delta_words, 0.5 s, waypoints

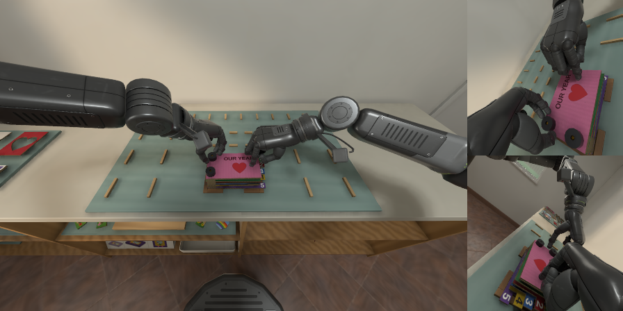R 57 344 274, -35 94 0, -94 -35 0, 0, tips 21 44 80, 17 51 125, 6 43 74, -10 40 66, -22 39 60. L -63 339 300, -1 100 0, -63 -1 -77, 30, tips 15 -24 124, 24 -69 125, 6 -70 125, -10 -40 66, -22 -38 58. Base. Head 0 36. Camera 420, 0 75 66, 100 0 0

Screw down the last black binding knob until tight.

R left 1 down 5 tipaway 0t500500500i497507501m500500501l500500500 L up 1 away 1 ccw 58 open 1t500500500m500500500r500500500l500499501 B500500500
